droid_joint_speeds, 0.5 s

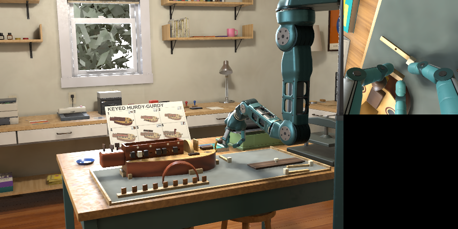R joints 38 -7 120 -9 -50 -166, 397 -280 101, 33 -22 -92, -59 71 -39, 29, tips 0 -22 152, 20 12 152, -20 12 152. Torso joints 683. Base. Camera -113 1447 503, 42 -90 -14, -91 -42 -3

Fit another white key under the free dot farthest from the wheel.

[-0.01, 0.16, -0.19, -0.01, -0.25, -0.01, 0.80, 0.000, 0.000, 0.000, 0.000, 0.000, 0.000, 0.000, 0.000, 0.000, 0.000, 0.000, 0.000, -0.002]
